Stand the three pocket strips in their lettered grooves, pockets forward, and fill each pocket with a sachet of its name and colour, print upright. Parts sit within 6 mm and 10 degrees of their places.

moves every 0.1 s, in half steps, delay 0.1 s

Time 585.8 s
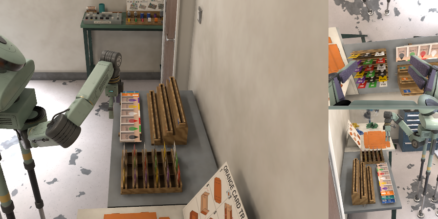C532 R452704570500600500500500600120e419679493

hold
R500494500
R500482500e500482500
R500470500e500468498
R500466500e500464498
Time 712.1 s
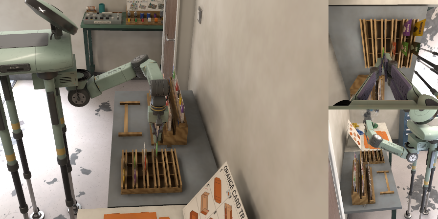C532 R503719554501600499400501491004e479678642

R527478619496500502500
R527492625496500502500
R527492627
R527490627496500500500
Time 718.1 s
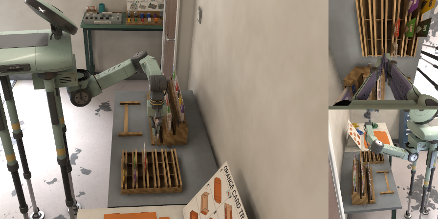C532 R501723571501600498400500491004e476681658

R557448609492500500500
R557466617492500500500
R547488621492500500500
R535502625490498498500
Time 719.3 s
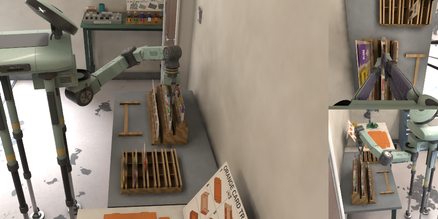C532 R517719618501599485400500490004e462692689

R499542476526500501500
R500552488512500500500
R498538498
hold
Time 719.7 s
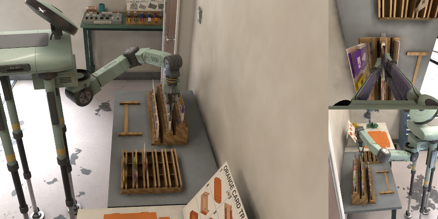C532 R517728615500600500400500490004e465691685

hold
hold
hold
R500500500500500500510
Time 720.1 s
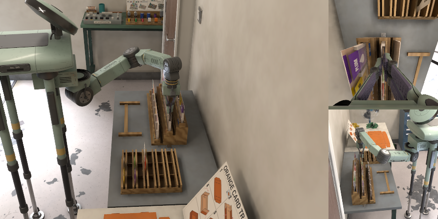C532 R517728614500600500400500490004e465691685

hold
hold
hold
R498498494
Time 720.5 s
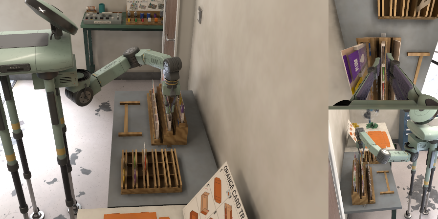C532 R517728614500600500400500490016e465691685

R479484466
R458470435
R438480409
R430502398
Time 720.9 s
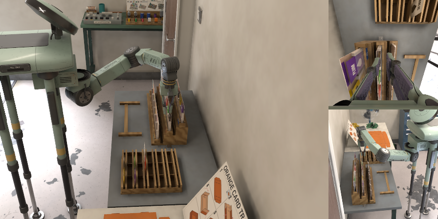C532 R511724605500600500400500490016e468687679

R437520387
R449526381
R459530375
R465532373e544504401
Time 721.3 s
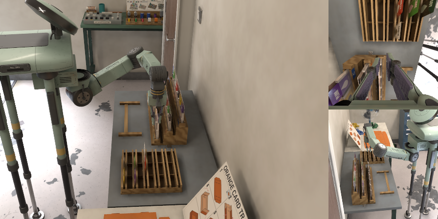C532 R498728580500600500400500490016e476684663

R467532375
R469534377
R476542397
R486548422
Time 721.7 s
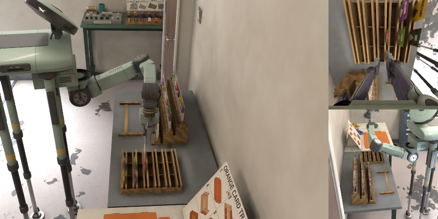C532 R491735554500600501400500491016e482685641

R495534456
R500512486
hold
R502500502
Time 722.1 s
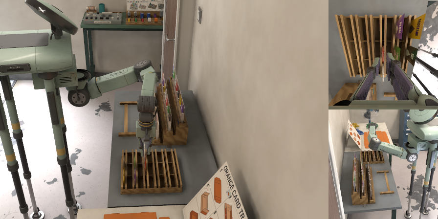C532 R489741546500600500400500490016e484687636

hold
hold
R500534500
R500564500500500500484
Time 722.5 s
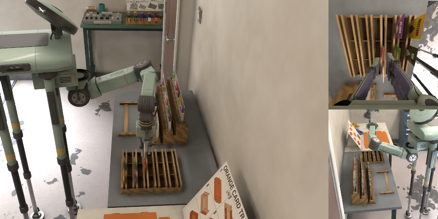C532 R490742546500600500400500490016e484688636

R500552500
R500518500
hold
hold
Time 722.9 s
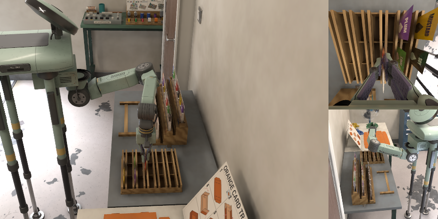C532 R490750546500600500400500490005e485691637

hold
hold
R500500500
R500492500
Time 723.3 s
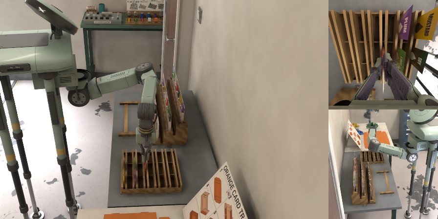C532 R490750546500600500400500490004e485691637

R500452500
R500406500
R500378504
R502376512
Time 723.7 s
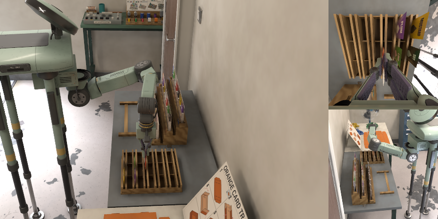C532 R490733547500600500400500490004e482684636

R509400548498500500500
R514438588
R519472616496500500500
R519500624496500500500
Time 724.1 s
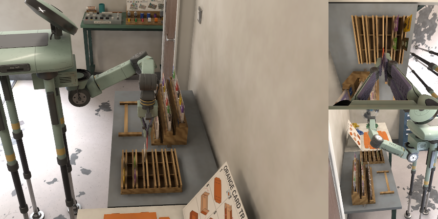C532 R492718559501600498400500490004e477679651

R521512632496500502500
R521514632498500502500
R519512632498500500500
R515512632496500500500e450546605
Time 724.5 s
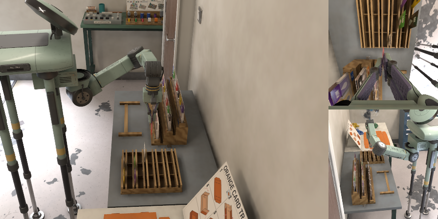C532 R496720590501600494400500491004e469685676

R509510630e442544599
R503510634498498500500e418516596
R495506632498500500500e406506590
R491506634498500500500e394498583
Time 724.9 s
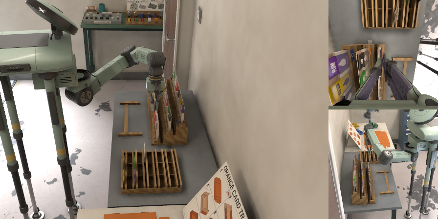C532 R497722614501600491401500490004e453691697

R493506632498500500500e400508570
R491506632498500502500e399506558
R491504630498500502500e403506548
R493504632498500500500e403500538
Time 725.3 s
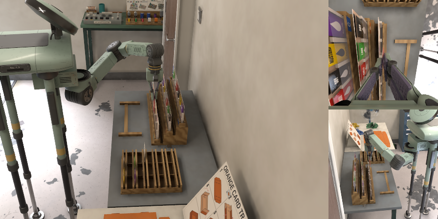C532 R495723643501599489400500490004e431692710

R493506630498500500500e409496528
R493506632498500500500e418502522
R493504630498500500500e428496514
R493506632498500500500e440502511
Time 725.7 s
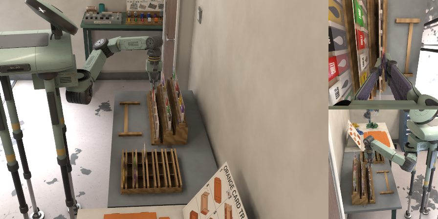C532 R494724671501599486400500491004e414692715

R493506630e452502507
R495512628498500500500e460492501
R499516612
R502520590
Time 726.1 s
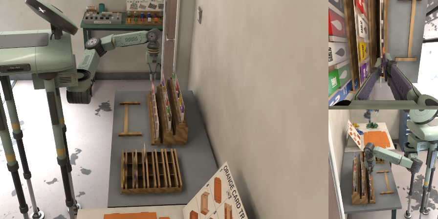C532 R492726698501599483400499491004e405692716

R503524552
R502524520
R502516506
R500510504504500500500
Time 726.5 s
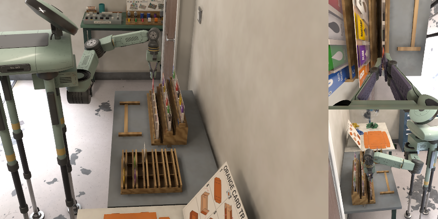C532 R492730708501599484400499491004e405695717

R500514492516500500500
R501526476528500501500
R499542478524500503500
R500552486512500502500
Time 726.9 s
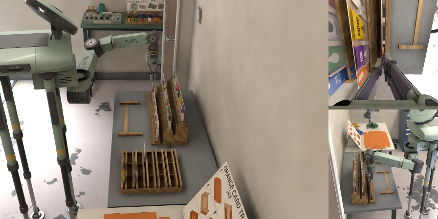C532 R493735706500600498400500491004e405693717

R498536496
hold
hold
hold
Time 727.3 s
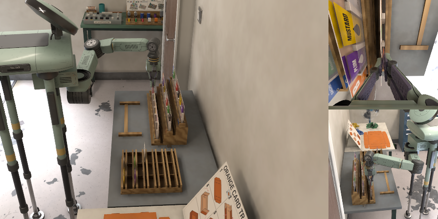C532 R492741705500600500400500491004e404695717

R502500500500500500510
hold
R500500500
hold
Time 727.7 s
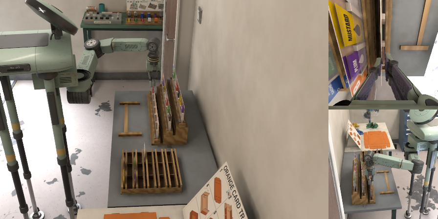C532 R492741705500600500400500491015e404695717

R498498494
R497482462
R496468424
R496474394
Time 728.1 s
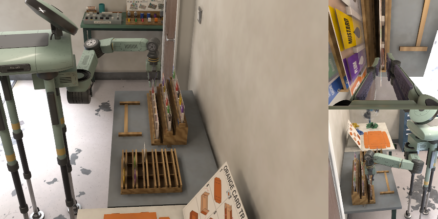C532 R492738699500600500400500491016e405692716

R495490376
R495500366e538472485
R495502364e546470483
R495500366
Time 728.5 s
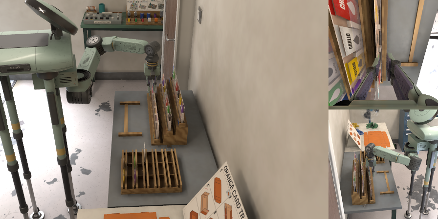C532 R491736673500600501400500491016e413686713

R497500366e576500484
R497500364e588504478
R497500366e597508470
R495500366e601506460
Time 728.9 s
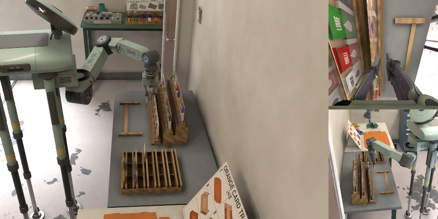C532 R490736641500600501400500490016e430685708

R495502364e603500448
R497500368e607506437
R497500370e600500428
R495500366e602508418
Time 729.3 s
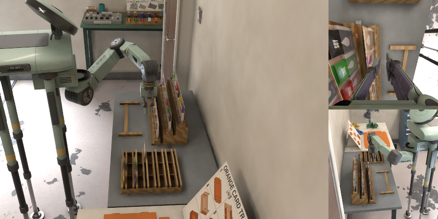C532 R489736616500600501400500491016e453685694

R491500368e594506408
R485500368e580496400
R481500370e576508394
R475500369e569510386
